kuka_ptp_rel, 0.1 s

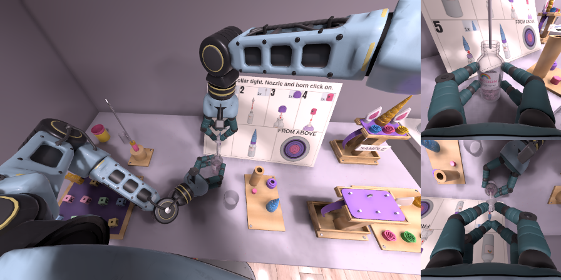R joints 123 -6 -115 77 130 -74 -33, 428 90 202, 0 0 -100, -23 97 0, 6, tips 19 -10 130, 19 12 131, -19 6 130, -19 -4 130. L joints 64 50 -130 126 -57 -72 -151, 406 86 47, 89 -44 -15, -44 -90 0, 33, tips 19 24 131, 19 -26 131, -19 -26 131, -19 25 131. Torso joints 626. Base. Head 17 52. Camera 124 23 559, 59 18 -79, 29 -96 0

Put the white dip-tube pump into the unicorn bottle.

R: PTP_REL {A1 -0.71, A2 -0.55, A3 -1.25, A4 0.28, A5 -0.20, A6 1.63, A7 0.13}
R: GRIP(0.0)
L: PTP_REL {A1 0.07, A2 0.08, A3 0.00, A4 0.14, A5 0.03, A6 0.01, A7 -0.07}
L: GRIP(18.3)
